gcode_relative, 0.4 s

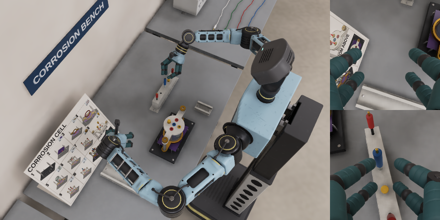R 540 -111 981, 8 70 -71, 99 -12 0, 22, tips 19 -19 131, 19 19 131, -19 19 131, -19 -19 131. L 499 338 1069, 22 -55 -81, -92 -39 1, 59, tips 19 38 131, 19 -38 131, -19 -38 131, -19 37 131. Base. Camera 49 750 2329, 25 -43 -87, -84 -54 3

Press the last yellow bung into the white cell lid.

T1 G91 G1 X0.0 Y0.4 Z0.0 A0.0 B0.0 C0.0 S22.2
T2 G91 G1 X6.5 Y12.1 Z0.9 A-3.1 B-1.4 C1.0 S59.5
